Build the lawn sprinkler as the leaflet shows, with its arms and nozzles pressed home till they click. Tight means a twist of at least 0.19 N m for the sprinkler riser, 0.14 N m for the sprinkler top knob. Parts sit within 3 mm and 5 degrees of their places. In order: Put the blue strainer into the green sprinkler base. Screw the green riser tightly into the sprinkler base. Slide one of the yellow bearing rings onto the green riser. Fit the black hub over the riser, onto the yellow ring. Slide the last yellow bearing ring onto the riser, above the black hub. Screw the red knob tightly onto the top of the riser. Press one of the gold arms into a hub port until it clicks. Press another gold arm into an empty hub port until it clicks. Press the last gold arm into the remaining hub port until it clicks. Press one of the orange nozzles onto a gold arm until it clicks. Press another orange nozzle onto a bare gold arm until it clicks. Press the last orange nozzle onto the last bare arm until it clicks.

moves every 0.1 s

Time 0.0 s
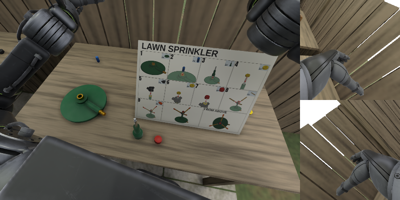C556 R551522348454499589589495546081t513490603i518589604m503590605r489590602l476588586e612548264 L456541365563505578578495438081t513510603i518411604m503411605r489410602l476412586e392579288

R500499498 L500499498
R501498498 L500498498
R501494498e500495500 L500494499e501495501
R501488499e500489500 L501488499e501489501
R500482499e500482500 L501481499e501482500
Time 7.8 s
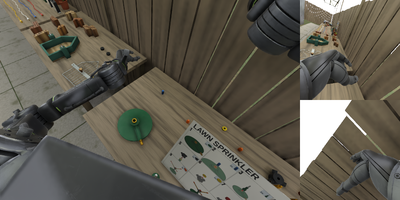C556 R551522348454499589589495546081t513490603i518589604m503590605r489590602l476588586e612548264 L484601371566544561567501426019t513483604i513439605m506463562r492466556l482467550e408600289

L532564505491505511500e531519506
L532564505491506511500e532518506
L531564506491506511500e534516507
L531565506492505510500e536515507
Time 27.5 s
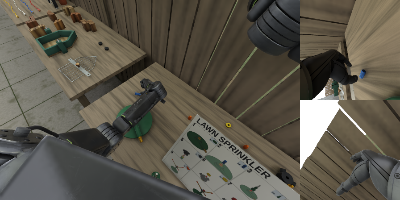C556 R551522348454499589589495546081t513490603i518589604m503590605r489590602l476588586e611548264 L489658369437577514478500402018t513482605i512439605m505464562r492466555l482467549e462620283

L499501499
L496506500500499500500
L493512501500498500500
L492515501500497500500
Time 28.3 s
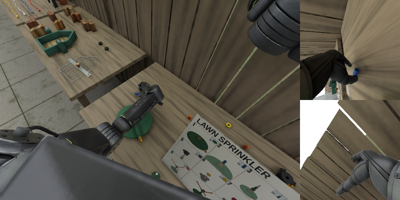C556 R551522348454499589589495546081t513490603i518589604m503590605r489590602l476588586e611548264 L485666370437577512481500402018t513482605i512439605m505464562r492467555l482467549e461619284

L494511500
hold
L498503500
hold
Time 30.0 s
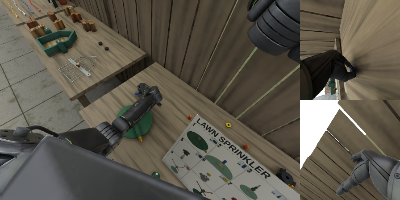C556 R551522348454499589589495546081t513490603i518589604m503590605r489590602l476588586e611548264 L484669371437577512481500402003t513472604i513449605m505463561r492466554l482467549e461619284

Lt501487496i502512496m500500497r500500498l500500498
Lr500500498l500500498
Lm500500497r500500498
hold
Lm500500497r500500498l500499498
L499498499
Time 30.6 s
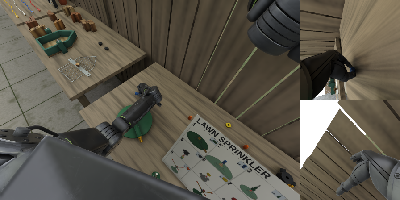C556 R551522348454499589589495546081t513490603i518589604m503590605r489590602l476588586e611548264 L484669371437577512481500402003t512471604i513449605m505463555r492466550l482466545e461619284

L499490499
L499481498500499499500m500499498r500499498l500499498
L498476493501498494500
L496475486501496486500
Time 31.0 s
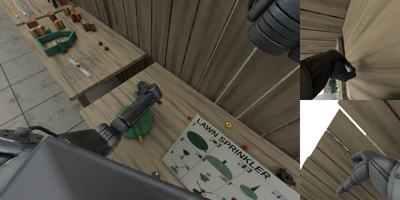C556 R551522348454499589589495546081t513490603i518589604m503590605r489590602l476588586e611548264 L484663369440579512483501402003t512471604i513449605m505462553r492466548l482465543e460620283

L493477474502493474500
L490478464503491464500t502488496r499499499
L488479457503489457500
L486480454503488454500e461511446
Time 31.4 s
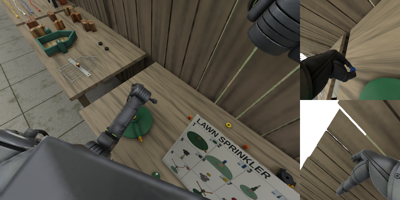C556 R551522348454499589588495546081t513490603i518589604m503590605r489590602l476588586e611548264 L482656357478597510495509401003t513471604i513449605m505462553r491465547l482465543e452625269

L485481453503487453500e449504448
L486482453503488452500e450498443
L487483452503488452500e455492438
L488484452503488452500e459486434
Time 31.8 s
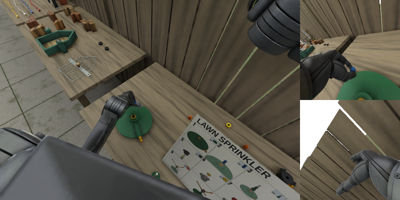C556 R551522348454499589588495546081t513490603i518589604m503590605r489590602l476588586e612548264 L480650341532594515516510402003t513471604i513449605m505462553r491465547l482465543e436626249

L489486453503489454500e466481434
L491489457502490457500e475478438
L492497468502492467500e485482454
L494505480501494479500e491488472
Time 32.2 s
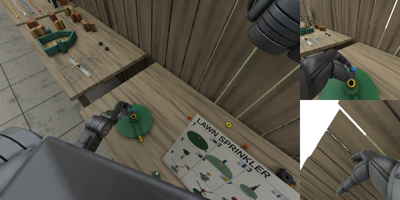C556 R551522348454499589588495546081t513490603i518589604m503590605r489590602l476588586e612548265 L478646329568569523529502404003t513471604i513449605m505462553r491465547l482465543e426619228

L497508490501497489500
L499507496500498495500
L499504498
L499502498
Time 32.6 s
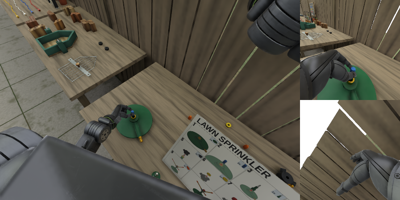C556 R551522348454499589589495546081t513490603i518589604m503590605r489590602l476588586e612548265 L477648327572565524532500405003t513471604i513449605m505462553r491465547l482465543e425618224

hold
hold
hold
hold
L501504498
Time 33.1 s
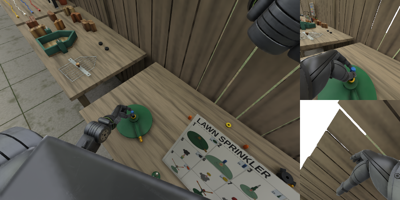C556 R551522348454499589589495546081t513490603i518589604m503590605r489590602l476588586e612548265 L477649327572565524532500405003t513471604i513449605m505462553r491465547l482465543e425617224

L501509497501500500500
L501511497
L500512498
L500513499
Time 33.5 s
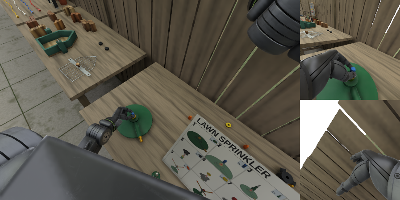C556 R551522348454499589589495546081t513490603i518589604m503590605r489590602l476588586e612548265 L478652326572564525532501405003t513471604i513449605m505462553r491465547l482465543e425617224

L500516499
L500512499
hold
hold
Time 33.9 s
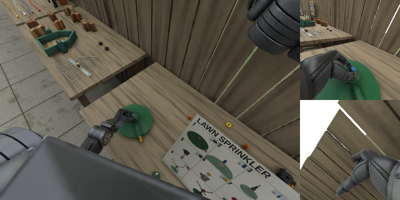C556 R551522348454499589589495546081t513490603i518589604m503590605r489590602l476588586e612548265 L478656326572564525532501405003t513471604i513449605m505462553r491465547l482465543e425618224

hold
L500499499500501501500t501491497i502509497r500499500
L499499499t500497499i500503499
L495495498500501500500t500501500i500499500r500501500
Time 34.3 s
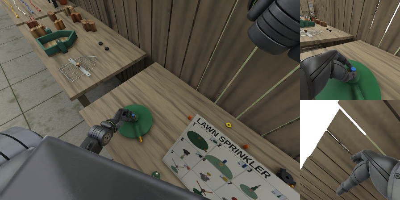C556 R551522348454499589589495546081t513490603i518589604m503590605r489590602l476588586e612548265 L478656326572565524531501405004t513472604i513448605m505462553r491464547l482465543e425618225

L489490496t500501500r500501500
L484485494t500502500i500498500
L482483493500499500500t500503500
L486487494t500508500i499493500m500500503r500500502l500501501
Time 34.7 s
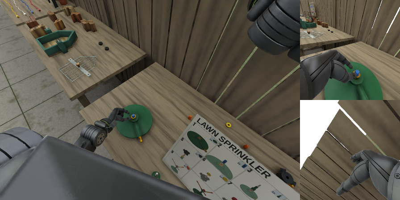C556 R551522348454499589589495546081t513490603i518589604m503590605r489590602l476588586e612548265 L472651325572565524531501405008t513475604i513446605m505462553r491465547l482465543e420615223

Lt500509500i499492500m500501506r500501505l500502505
Li500494500m500501504r500501504l500501503
Li500497500m500502504l500501502
Lt500501500m500500504r500500502l501500501
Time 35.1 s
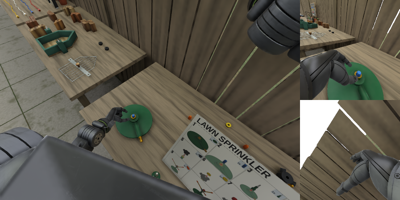C556 R551522348454499589589495546081t513490603i518589604m503590605r489590602l476588586e612548265 L471650324572565525532501405018t513482604i513439605m505464559r492466551l481467546e419614222

hold
Ll501500501
Lm500500501r500500502l500500501
L499500499l500500501
Lr500500502l500500501
Ll500500501
L500500499r500500501l500500501
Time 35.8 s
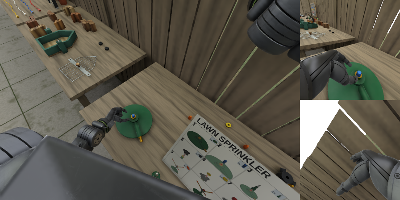C556 R551522348454499589589495546081t513490603i518589604m503590605r489590602l476588586e612548265 L471651324572565525532501405019t512483604i513439605m505464562r492466555l482467549e419614222

Ll500500501
hold
Ll501500501
Re500498500 L500500499e500496501
R500500498e501497499 Le500492502
Re501495499 Le500488503
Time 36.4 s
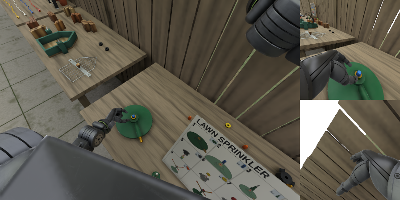C556 R551524348454499589589495546081t513490603i518589604m503590605r489590602l476588586e612549265 L471652324572565525532501405019t513483604i513439605m505464562r492466555l482467550e419614222

Re502494498 L500500499e501485503
Re501492498 Le501483504
Re501490498 Le501480505
Re501490498 Le501479506
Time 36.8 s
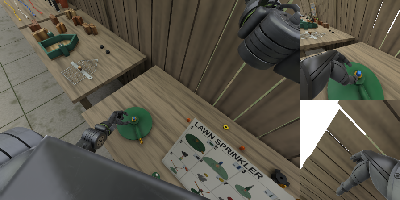C556 R551531348454499589589495546081t513490603i518589604m503590605r489590602l476588586e612553264 L471659324572565525532501405019t513483604i513439605m505464562r492466555l482467550e419616223

R499500499e501489498 Le501479507
Re501489498 Le502479507
Re501490498 Le502481507
R500499499e501491498 Le501483507
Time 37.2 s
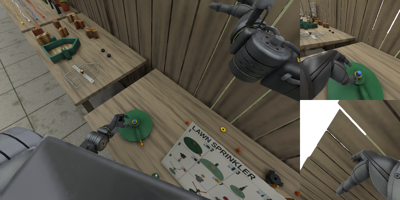C556 R551539348454499589589495546081t513490603i518589604m503590605r489590602l476588586e613558263 L471668324572565525532501405019t513483604i513439605m505464562r492466555l482467550e419616226

Re500493498 L500499499e501486506
Le501489504
L500498499
hold
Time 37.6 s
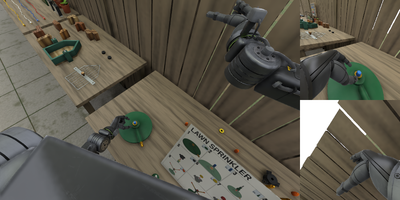C556 R551543348454499589589495546081t513490603i518589604m503590605r489590602l476588586e613560262 L471672324572565525532501405019t513483604i513439605m505464562r492466555l482467550e419616227

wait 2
Li500499500m500500501
Lt500505501i501494501m499500507
Lt500514501i501484501m499494523
Lt500523500i503478500m498473539
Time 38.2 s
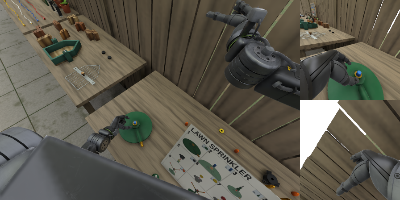C556 R551543348454499589589495546081t513490603i518589604m503590605r489590602l476588586e613560262 L471672324572565525532501405033t512491606i514427607m504463577r492466555l482467550e420616227

Lt500523498i505480498m501454535
Li504488498m501454520
Li504495498m501470504
Lm500486499
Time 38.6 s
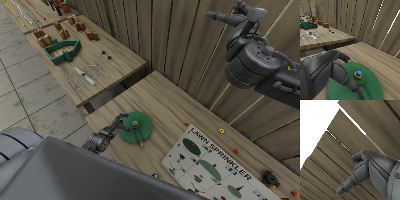C556 R551543348454499589589495546081t513490603i518589604m503590605r489590602l476588586e613560262 L471672324572565525532501405081t512510603i519412604m505414606r492466555l482467550e420616227

Lm500495499
L502500493500502501500t500497501i501507501m500504500
L509501478500507503500t500491501i500513501m500512500
L517501462500512506500t500489501i500515501m500512500
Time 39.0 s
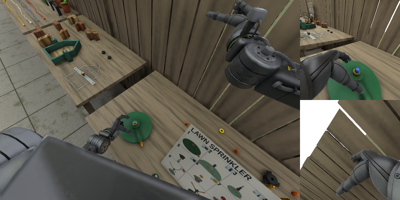C556 R551543348454499589589495546081t513490603i518589604m503590605r489590602l476588586e613560262 L473672320572566521527502404072t512504605i520421605m505419605r492466555l482467550e419616226

L524501447500517508500t500488500i500506500m500512500
L528502439500520509500t500491500i500504500m500505500
L530502435500521510500t500496500i500502500m500504500
L530502434500522510500t500497500i500504500
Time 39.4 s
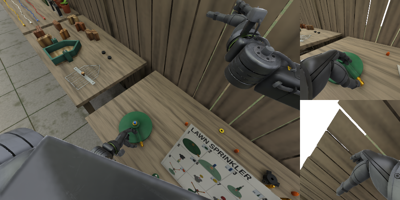C556 R551543348454499589589495546081t513490603i518589604m503590605r489590602l476588586e613560263 L483673299566575506505503400055t512495605i520427605m505427605r492466555l482467550e416610219

R500499499 L530502434500522510500t500499500i500501500
L530503434500522510500
L530502435500521509500
L528502439500520509500
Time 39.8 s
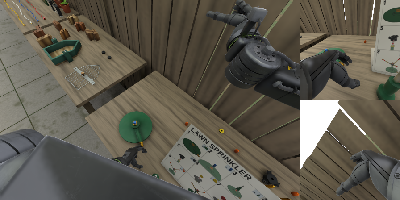C556 R551543348454499589589495546081t513490603i518589604m503590605r489590602l476588586e613560262 L493674276556582490479503402053t512494605i520428605m505427605r492466555l482467550e415606212

L523502449500517507500
L518501462499513506500
L511500476499508503500
L505500487
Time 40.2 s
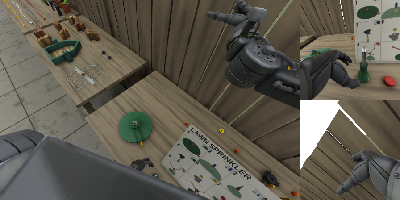C556 R551543348454499589589495546081t513490603i518589604m503590605r489590602l476588586e613560263 L498675263549586482465500406053t512494605i520428605m505427605r492466555l482467550e416604209

L501500494500502500500
hold
L500500499
hold
hold
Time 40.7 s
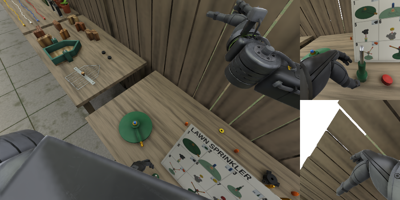C556 R551543348454499589589495546081t513490603i518589604m503590605r489590602l476588586e613560263 L499675263548586482464500407053t512494605i520428605m505427605r492466555l482467550e416604209

hold
L505509497
L511519495500500501500
L515526494
L516528493t500498500i500503500m500503500
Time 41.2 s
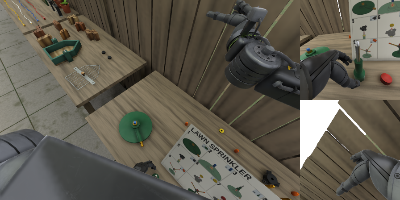C556 R551543348454499589589495546081t513490603i518589604m503590605r489590602l476588586e613560263 L502680261548586482464500407053t512494605i520428605m505427605r492466555l482467550e421607209

L514524494t500496500i500505500m500505500
L510518495t500496500i500505500m500505500
L506510497t500496500i500505500m500505500
L502505498500499500500t500496500i500505500m500505500
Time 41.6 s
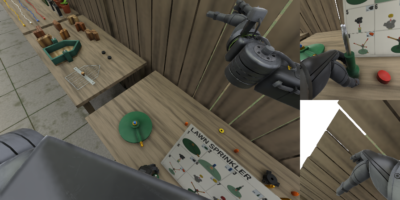C556 R551543348454499589589495546081t513490603i518589604m503590605r489590602l476588586e613560263 L506688260548586482464500407044t512490605i520433605m505433605r492466555l482467550e426610209

L500501499t500496500i500505500m500505500
Lt500496500i500505500m500505500
Lt500496500i500505500m500505500
Lt500496500i500505500m500505500
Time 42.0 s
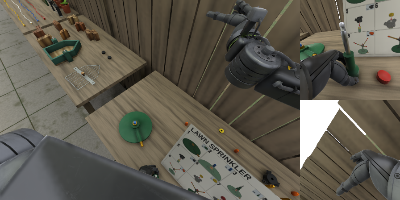C556 R551543348454499589589495546081t513490603i518589604m503590605r489590602l476588586e613560263 L506688260548586482465500406035t513486605i520439605m505439606r492466555l482467550e427610209

Lt500499500i499500500m500501500
L499498499t501492499i500502500m500503499r500500499
L499492500t501486497i499505499m500505498r500500497l500500498
L498484503500499500500t501482496i500508498m500508497
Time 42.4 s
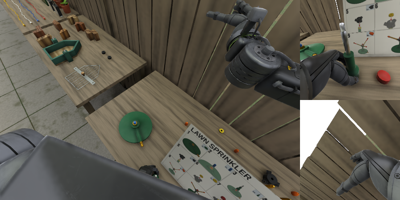C556 R551543348454499589589495546081t513490603i518589604m503590605r489590602l476588586e613560263 L506687260548586482465500406032t513485605i520440606m505439606r492466555l482467549e426610209

L493480514500495500500
L487480527500491500500t501483496i499509498m500510497r500500498l501500498
L480482544500487500500r500500498
L475482556500483500500r500500498l501500498
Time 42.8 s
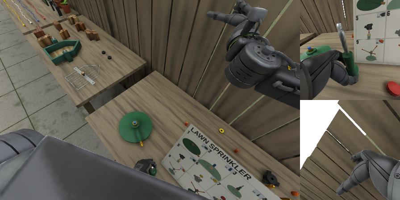C556 R551543348454499589589495546081t513490603i518589604m503590605r489590602l476588586e613560263 L502681269549586486473500404031t513484604i520440605m505440605r492466552l483467547e426608207

L472481564501481500500r500500498l500500498
L471481566501480500500e510511512
L471481566501480500500r500500498l500500498e504514521
L471481566500480500500e495516531
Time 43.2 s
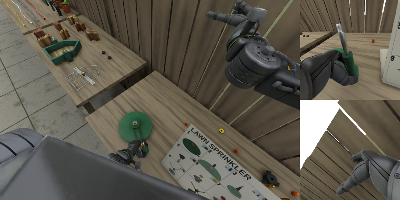C556 R551543348454499589589495546081t513490603i518589604m503590605r489590602l476588586e613560262 L493675291551586498496500400031t513484604i520441605m505440605r492467550l482467545e428612212

L471481567500480500500e492517537
L472480567501480500500e494517539
L473481563501480500500r500499499l500499499e502516535
L476485555501482500500
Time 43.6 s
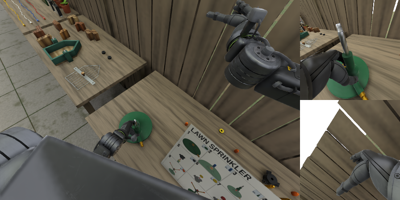C556 R551543348454499589589495546081t513490603i518589604m503590605r489590602l476588586e613560262 L483668315551586510519500402031t513484604i520441605m505440605r492466549l482467544e426618224

L483494539501487500500
L490503522
L496507509500497501500r499499499l500499500
L498506503
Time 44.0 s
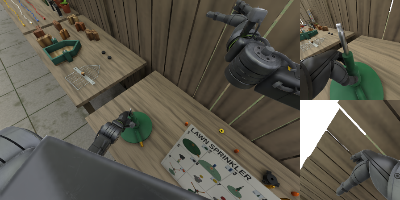C556 R551543348454499589589495546081t513490603i518589604m503590605r489590602l476588586e613560262 L478668326549586516531500405031t513484604i520441605m505440605r492466548l482466543e429621230

hold
L499501500
hold
hold
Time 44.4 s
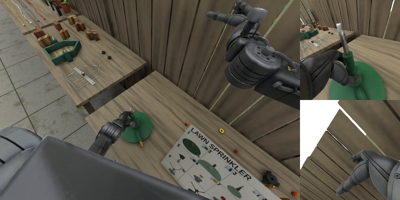C556 R551543348454499589589495546081t513490603i518589604m503590605r489590602l476588586e613560262 L478669326549586516531500405031t513484604i520441605m505440605r491465547l482465543e429621230

hold
L500503499497500500500
L501508499495500501500
L501510500495500501500
